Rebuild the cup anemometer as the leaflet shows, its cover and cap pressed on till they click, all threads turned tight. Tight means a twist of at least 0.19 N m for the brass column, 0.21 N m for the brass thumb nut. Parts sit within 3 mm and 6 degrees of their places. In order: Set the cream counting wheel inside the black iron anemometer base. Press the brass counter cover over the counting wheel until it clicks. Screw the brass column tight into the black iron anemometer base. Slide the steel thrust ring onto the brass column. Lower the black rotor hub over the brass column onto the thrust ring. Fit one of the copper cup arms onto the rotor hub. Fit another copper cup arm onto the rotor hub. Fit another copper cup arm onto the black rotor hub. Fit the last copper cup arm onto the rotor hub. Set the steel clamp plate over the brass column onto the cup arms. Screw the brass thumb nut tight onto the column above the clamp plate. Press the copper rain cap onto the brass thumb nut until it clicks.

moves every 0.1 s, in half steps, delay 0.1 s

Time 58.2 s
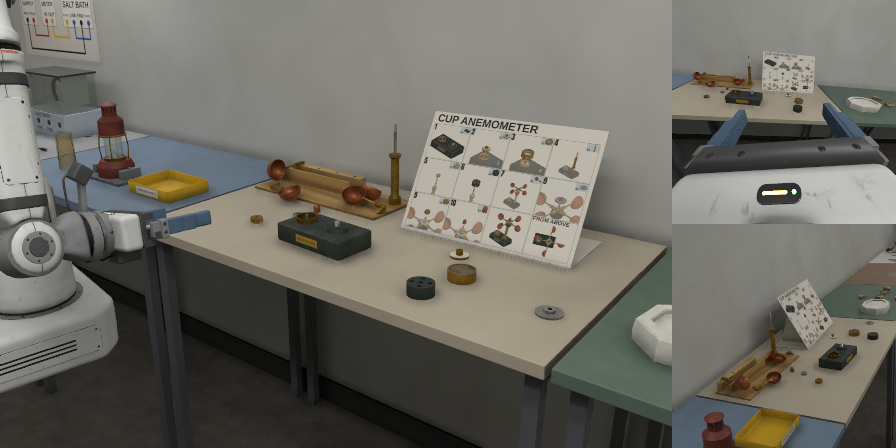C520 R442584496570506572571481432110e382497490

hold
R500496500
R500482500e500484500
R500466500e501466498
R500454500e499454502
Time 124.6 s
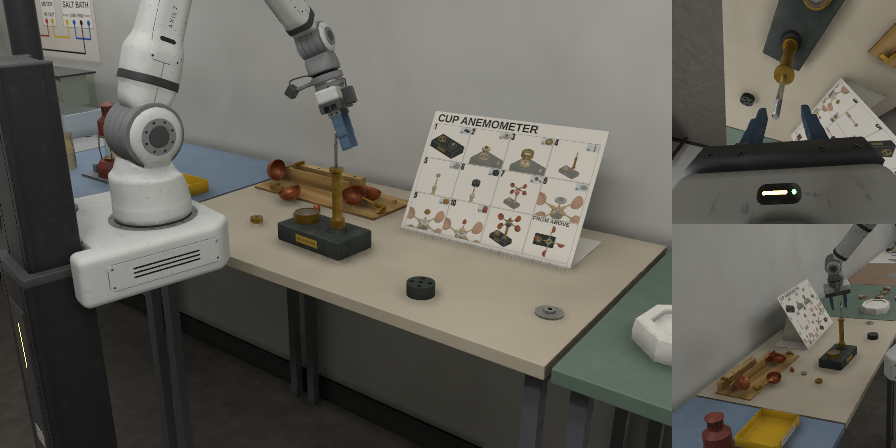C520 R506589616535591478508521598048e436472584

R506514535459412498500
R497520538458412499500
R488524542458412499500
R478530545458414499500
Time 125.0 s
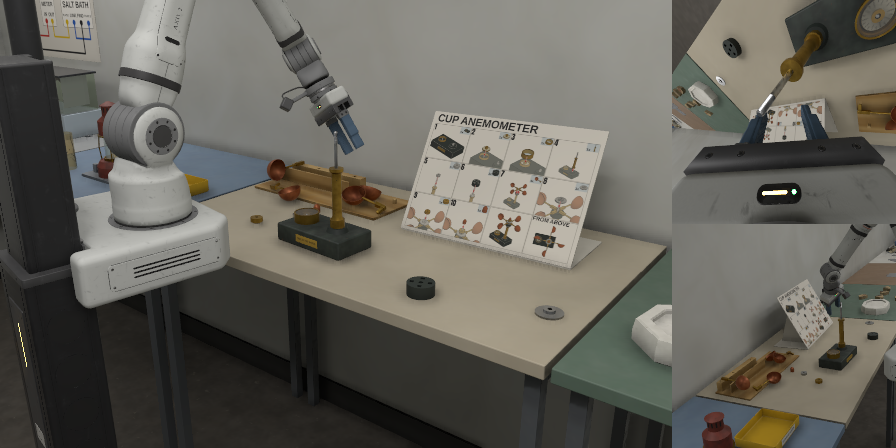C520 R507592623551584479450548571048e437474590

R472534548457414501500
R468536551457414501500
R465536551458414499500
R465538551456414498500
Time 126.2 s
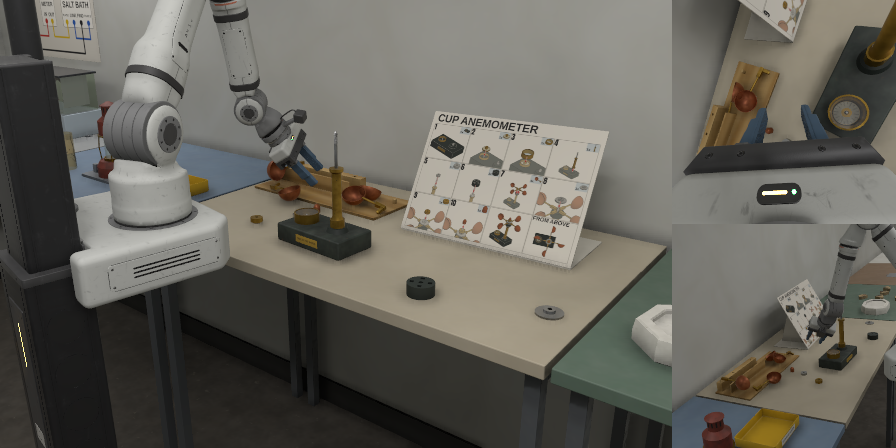C520 R484616656561576521487536407048e436485613

R453546556466412486500
R454548554469416485500
R462546545477432488500
R479538529485458493500
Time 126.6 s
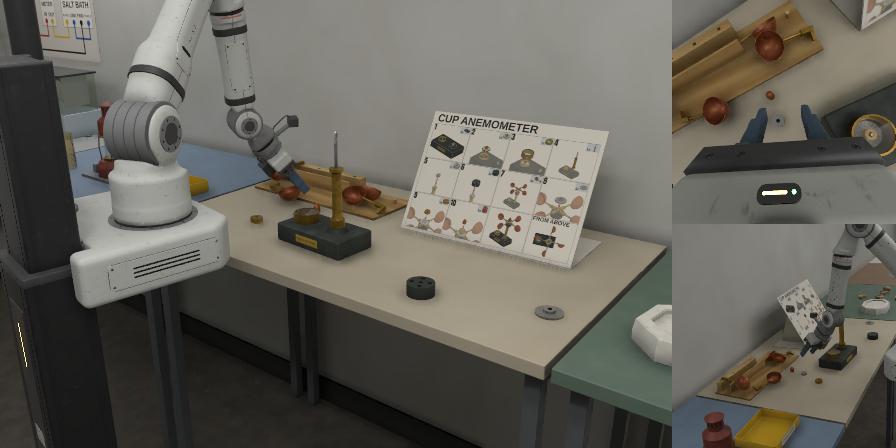C520 R474626668551578536549508413048e436491622

R491528514493480496500
R497516505498492499500
R498506503500496500500
hold
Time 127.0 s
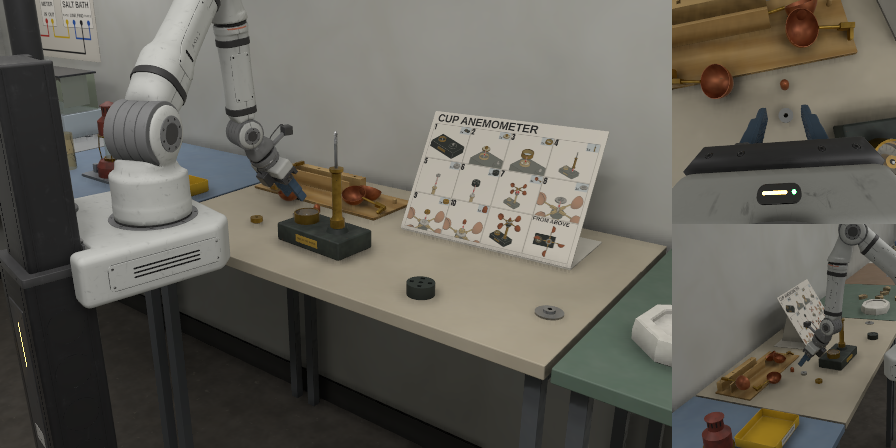C520 R471633672546579541567500425048e437496627

hold
hold
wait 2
R504518500
R510534504
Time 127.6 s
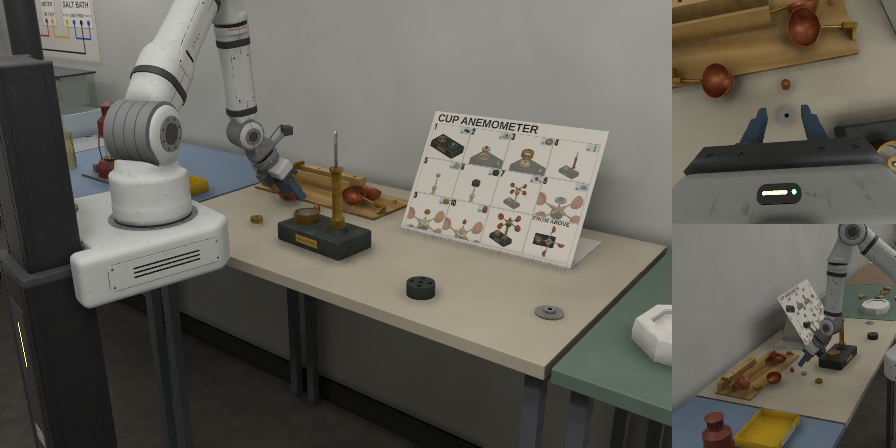C520 R471634672545579541567500426048e438498629

R511542505
R508540505
R506536502
R502528501
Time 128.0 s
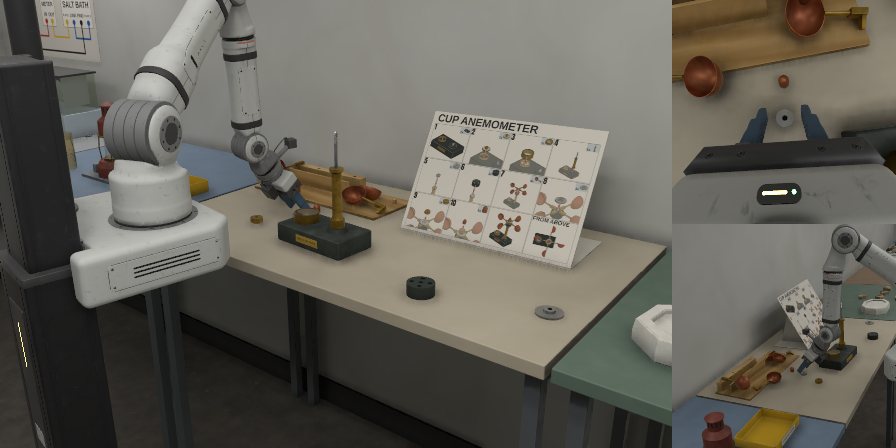C520 R473642673545579541567500426048e441503633

R500514500
hold
hold
R500500500500500500460
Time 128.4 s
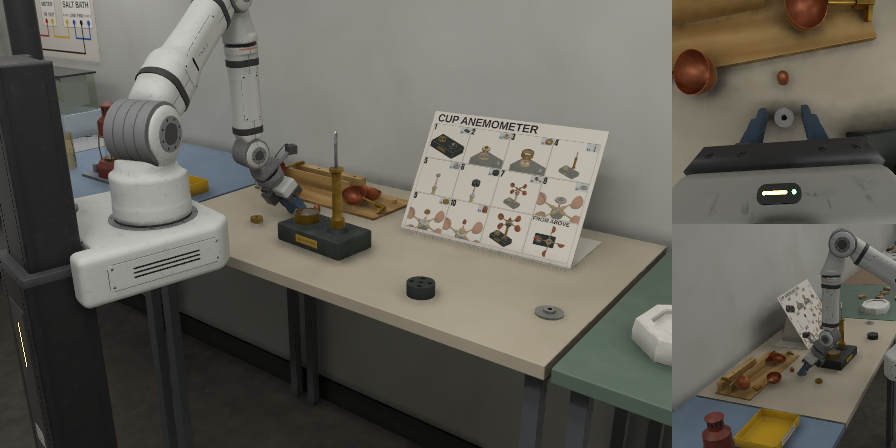C520 R473645673545579541567500426048e442507635

R500500500500500500460
R500500500500500500460
hold
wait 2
R500498500500500500461
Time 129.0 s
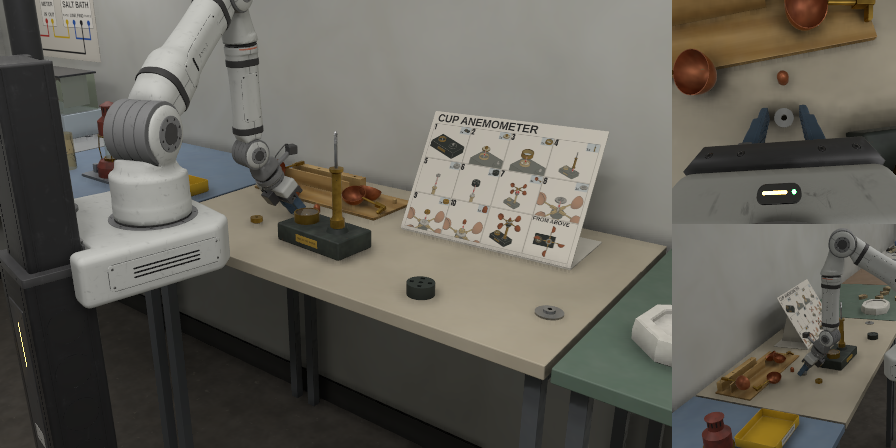C520 R473645673545579541567500426039e442507635

hold
hold
R500500500
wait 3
R500478496500502500500
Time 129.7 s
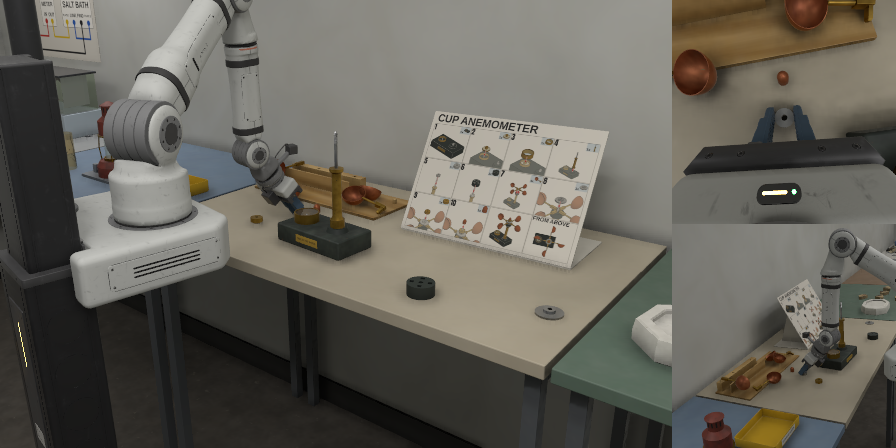C520 R473645673545579541567500426027e442507635

R505452489499504497500
R514426466495512492500
R525412442492520490500
R530404427491528487500
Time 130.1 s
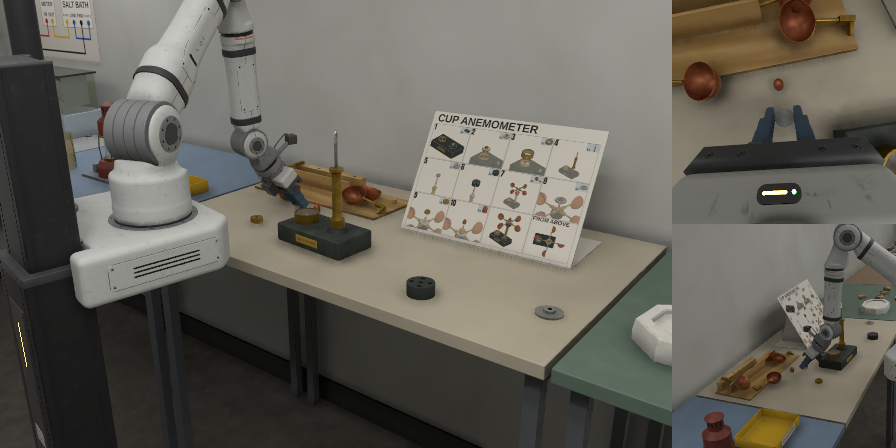C520 R475633668550578537562496422027e438495626

R532400419491532487500
R533398414492534490500
R531398413495536492500
R529400412499538494500
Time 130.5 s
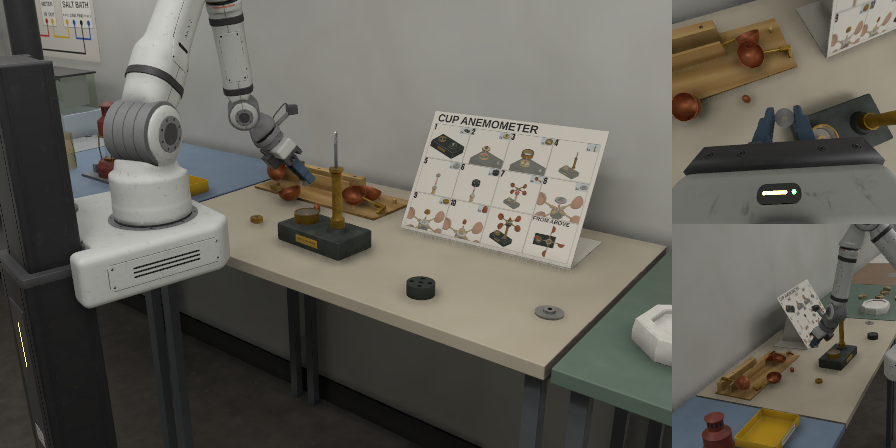C520 R482612651562576520543488410027e432479606

R528400414501540498500
R528400414505542503500
R526402414508542505500
R526406417511540505500
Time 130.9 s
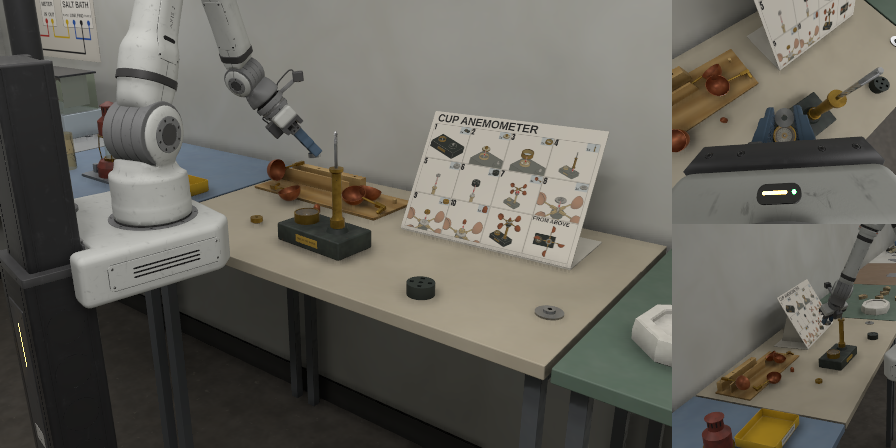C520 R488591633565576503515491402027e424469582

R524416425513538506500
R518438445511528505500
R514462466505518503500
R509482482502510501500
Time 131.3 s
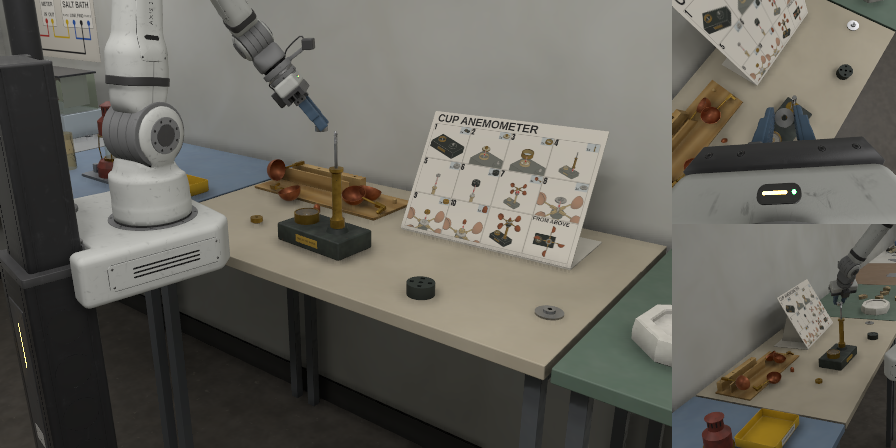C520 R492576619562579495493500400027e416466567

R505490492
R502496497500502500500
R501498498
hold
